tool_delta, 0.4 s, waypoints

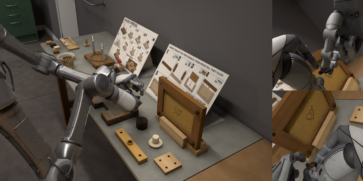R 2 626 927, 27 51 81, 74 43 -52, 3, tips 16 37 134, 17 63 136, 7 49 68, -11 47 60. L 20 627 950, 69 59 -43, -46 81 37, 9, tips 17 -33 122, 18 -69 124, 7 -47 80, -11 -43 71. Base. Camera 791, 0 53 85, 100 0 0

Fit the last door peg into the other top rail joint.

R523505502491503508497t501513496i502486495m500500500r500499500 L365510451507532490499t500500500i500501500m500500500r500500500 B500500500
